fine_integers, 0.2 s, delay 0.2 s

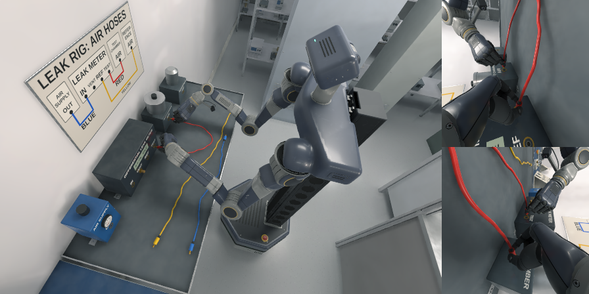R 620 -111 58, 73 2 -68, -3 100 0, 3, tips 16 33 124, 16 58 126, 6 45 62, -10 43 56, -22 42 51. L 621 82 58, 74 -1 -67, 2 100 0, 2, tips 16 -34 124, 16 -56 125, 7 -45 63, -10 -43 56, -22 -42 51. Base. Camera 264 626 943, 7 -58 -81, -97 -24 9
62002,-11134,5801,-358,23173,149,304,1558,3329,12432,1574,5764,12593,643,4502,6208,-1044,4286,5572,-2203,4189,5076,62074,8171,5794,242,23022,-39,208,1565,-3362,12357,1628,-5647,12526,653,-4492,6280,-1024,-4272,5575,-2209,-4207,5096,0,0,0

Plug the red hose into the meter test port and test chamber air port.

62584,-10885,5639,-355,23177,148,0,1735,4725,12000,1783,4446,12167,639,4500,6192,-1066,4318,5554,-2162,4187,5075,62726,7952,5641,344,22909,-78,0,2042,-6053,11164,2105,-3056,11256,651,-4489,6263,-1056,-4215,5616,-2170,-4211,5112,-18,-11,1
